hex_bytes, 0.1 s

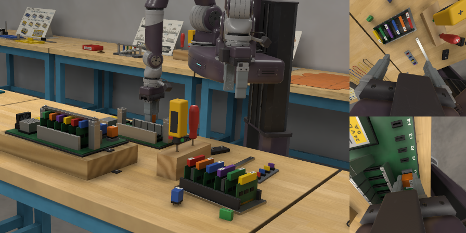R -69 500 1972, 0 100 0, 60 0 80, 27. L 175 279 1444, 0 100 0, -21 0 98, 94. Base. Camera 1415, 1 24 97, 100 -4 0

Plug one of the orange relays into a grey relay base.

7F47FE821800800800FEC8047FF801800800800000800800800
